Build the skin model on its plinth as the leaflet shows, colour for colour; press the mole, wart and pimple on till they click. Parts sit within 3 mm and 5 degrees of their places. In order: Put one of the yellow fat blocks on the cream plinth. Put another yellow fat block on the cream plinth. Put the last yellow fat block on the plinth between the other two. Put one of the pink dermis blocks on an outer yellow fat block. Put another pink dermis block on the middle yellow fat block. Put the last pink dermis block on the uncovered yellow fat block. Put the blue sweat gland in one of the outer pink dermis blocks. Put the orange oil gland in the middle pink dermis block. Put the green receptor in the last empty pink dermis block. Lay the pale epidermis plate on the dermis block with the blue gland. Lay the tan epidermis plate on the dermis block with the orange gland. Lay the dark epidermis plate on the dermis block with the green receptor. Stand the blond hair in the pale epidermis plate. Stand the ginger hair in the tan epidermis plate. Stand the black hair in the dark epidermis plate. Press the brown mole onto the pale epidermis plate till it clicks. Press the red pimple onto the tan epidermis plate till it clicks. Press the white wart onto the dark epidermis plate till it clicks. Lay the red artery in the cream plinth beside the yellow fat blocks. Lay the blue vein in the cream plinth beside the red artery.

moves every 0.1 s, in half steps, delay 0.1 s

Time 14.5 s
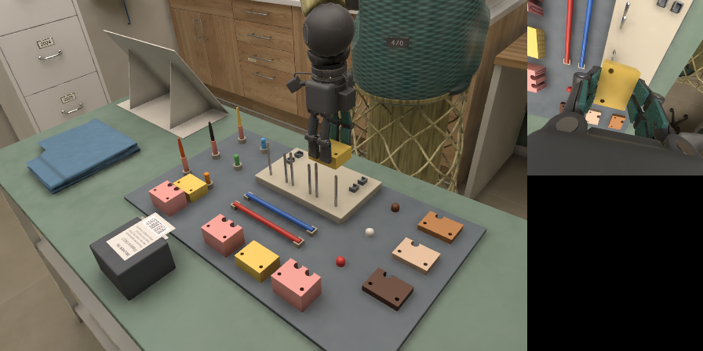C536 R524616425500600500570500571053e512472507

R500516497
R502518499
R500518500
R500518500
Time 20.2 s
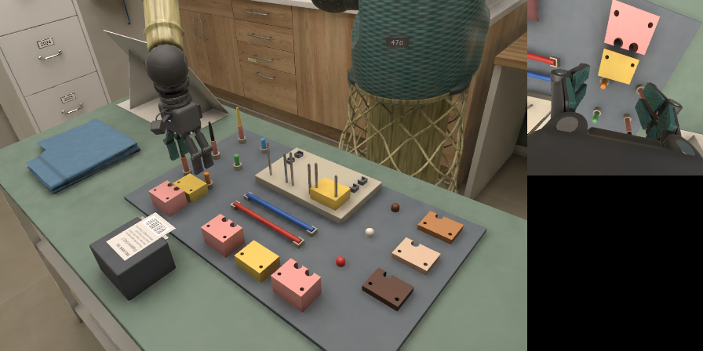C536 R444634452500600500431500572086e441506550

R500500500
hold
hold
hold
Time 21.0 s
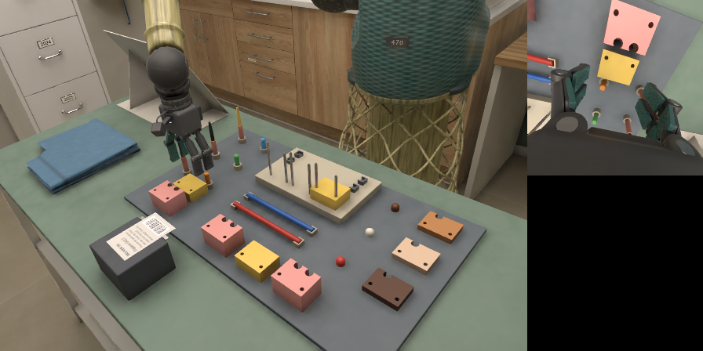C536 R444635452500600500431500572086e441507549

R500548500
R500544500
R502534499
R503520500e497512492
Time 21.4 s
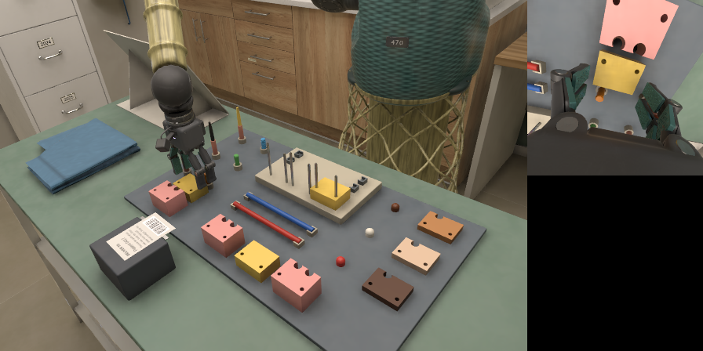C536 R444645452500600501431500572086e441511544

R501510502e496508501
Re498502501
hold
R502498499498500501474
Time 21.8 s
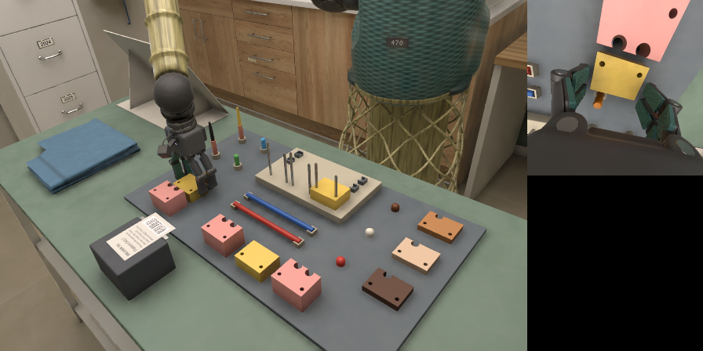C536 R444648452500600500431500572086e440512543

hold
hold
hold
hold
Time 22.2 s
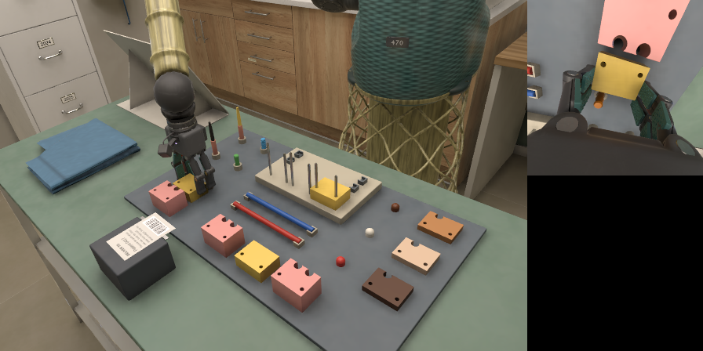C536 R444648452499600500431500572069e440512543

hold
R500488500
R501474502
R504448499
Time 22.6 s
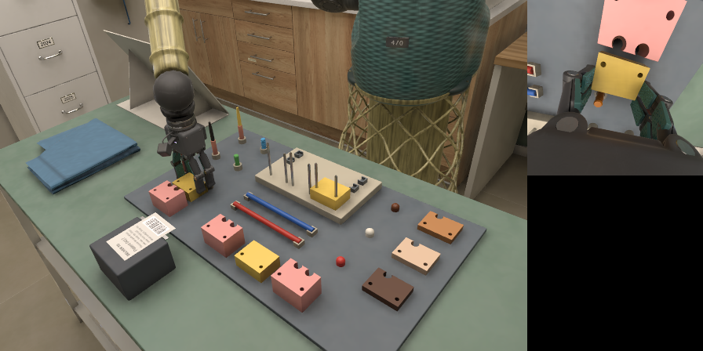C536 R444647452499600500431500572069e440511543

R512430499e509470528
R536424501e515462524
R561432502e524456515
R578442501503498500500e530456503
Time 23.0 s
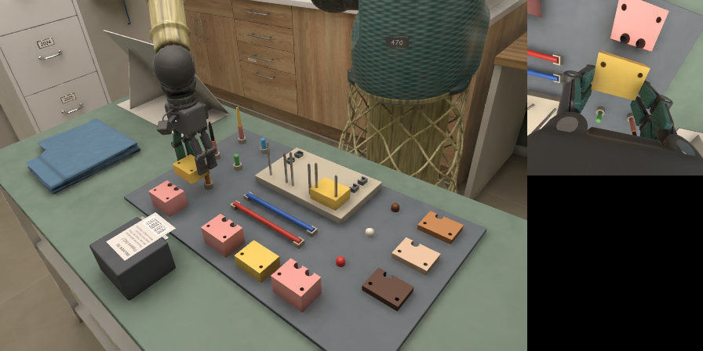C536 R449633452499600499431500572069e442505549

R590452503e532458496
R592456503e532458493
R591458502
R592460503500498500500
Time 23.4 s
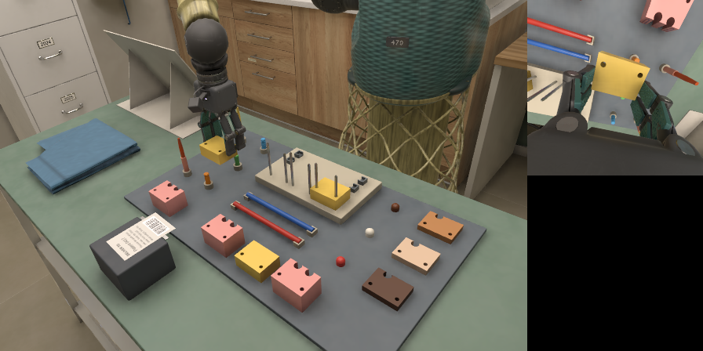C536 R470621453499600500430499572069e452493548

R594462502
R591468502
R584476502
R574484502500498497500
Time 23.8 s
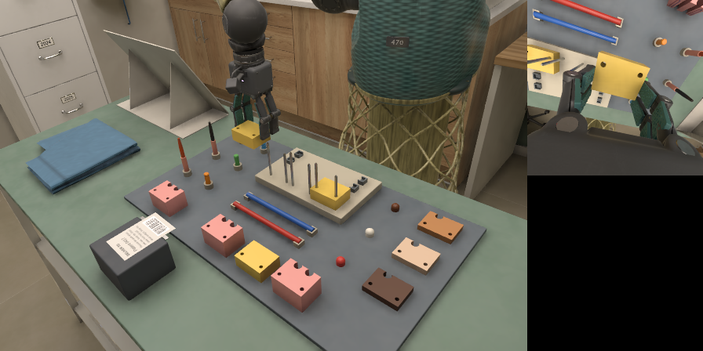C536 R488615453498600500430499571069e459486545

R558490501e516490488
R544502502
R531512502
R519516498
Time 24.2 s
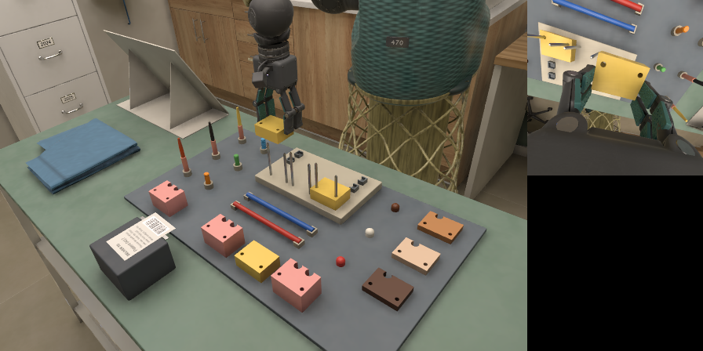C536 R500614454499600500429499570069e464482541

R507516500
hold
R500502500
hold
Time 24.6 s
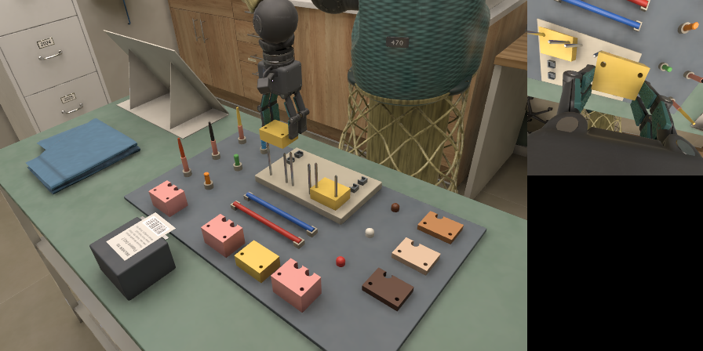C536 R501617454500600500429499570069e465483539

hold
hold
hold
hold
R503506500
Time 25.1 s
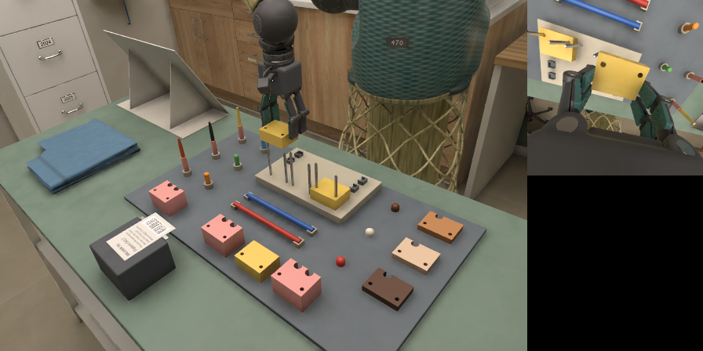C536 R501617453500600500429499570069e465483539

R503512500498500501500
R500516500
R500516500
R502516499
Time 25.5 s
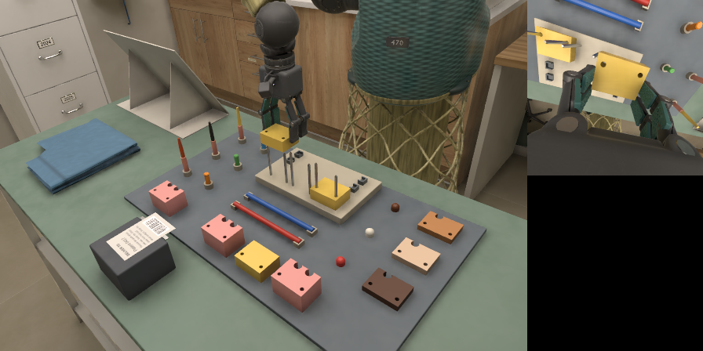C536 R501620454499600500429500570069e465483537

R502516499
R500518500
R500522500
R500534500
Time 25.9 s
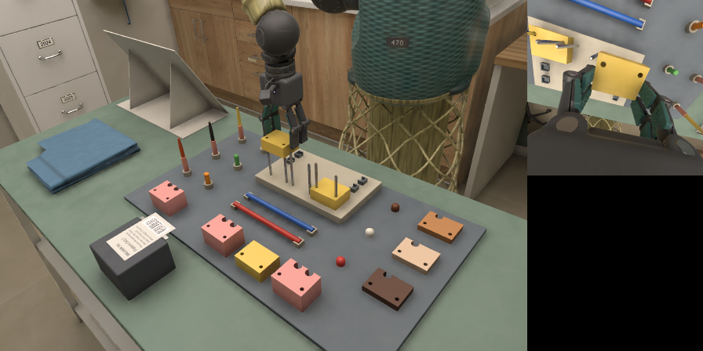C536 R501624453499600500429500570069e465484534

R500544500
R503554500
R501556502e498524464
R500548500e497524470
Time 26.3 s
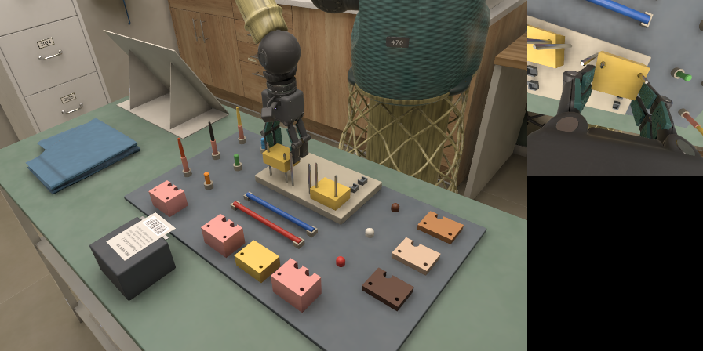C536 R501635453499600500429499570069e466487527

R500538500e501516474
R501526502e503510480
R503516500e503504488
Re501502494
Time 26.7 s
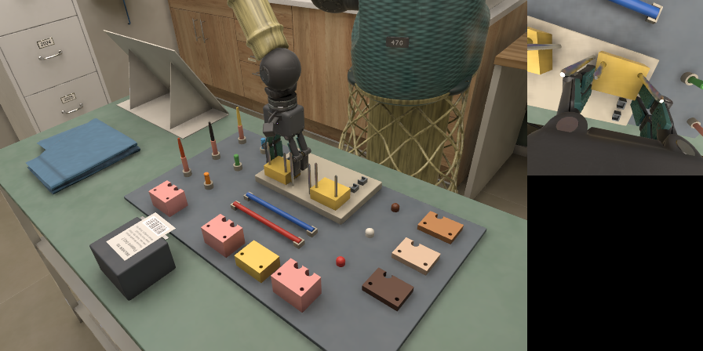C536 R501643453499600500429500570069e466492521

R500500500
hold
hold
hold
R500500500500500500510
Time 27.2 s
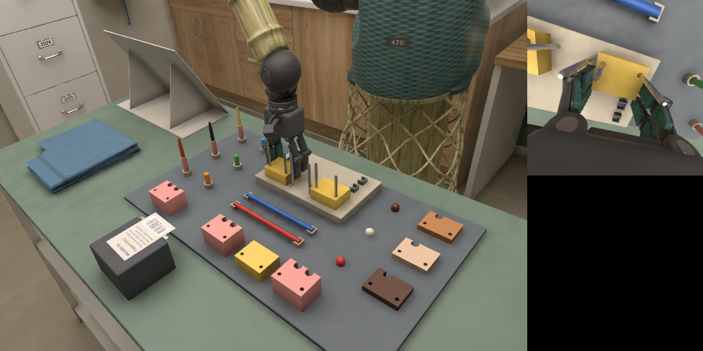C536 R501643453499600500429500570069e466492521

hold
hold
hold
hold
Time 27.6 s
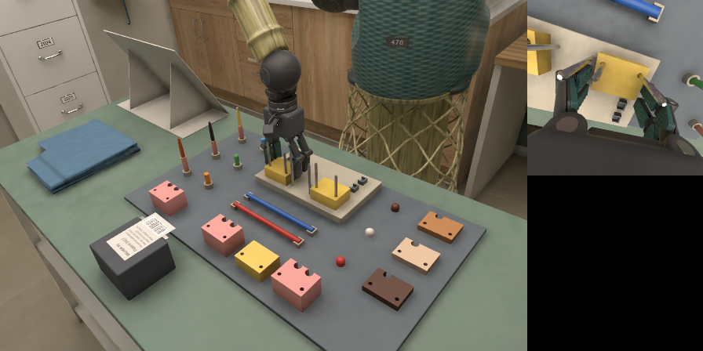C536 R501643453499600500429500570079e466492521

hold
R501486502
R500470500
R500444500
R502422499
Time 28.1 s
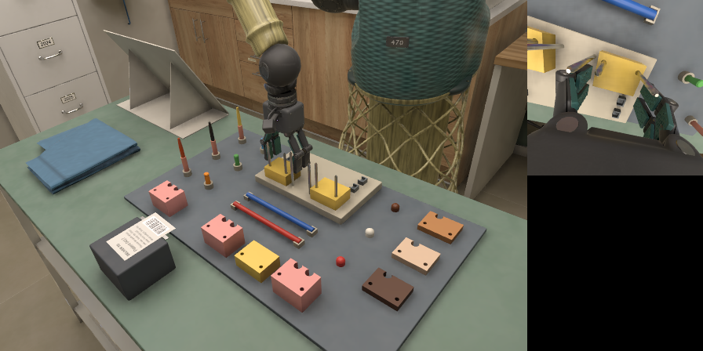C536 R501638453499600500429500570079e465491523

R502414499
R499422496500504500490
R495446476500516500500
R490470453502530499500
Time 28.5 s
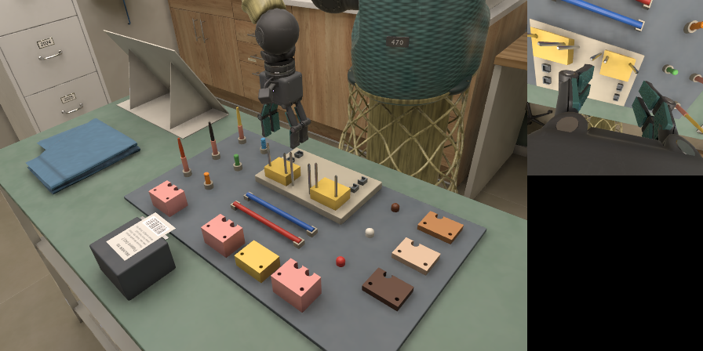C536 R501620452499600499433500574069e466483535

R483494428502544499500
R477508412500556500500
R474518405500562500500
R474522402500562500500e531526422
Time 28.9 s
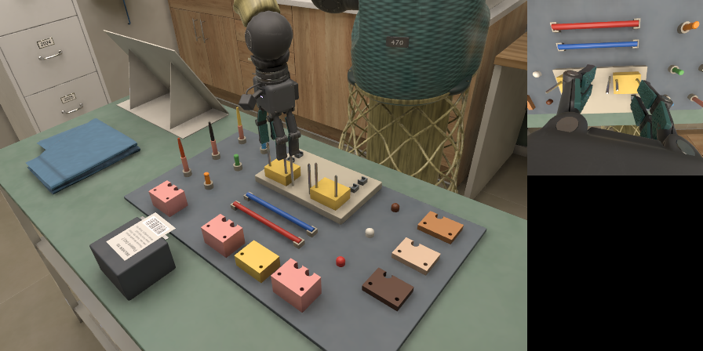C536 R497620436500600500461500592069e471484526

R474528402498564501500e533532420
R474532402498564501500e537534420
R474534402498564501500
R474534402498562501500
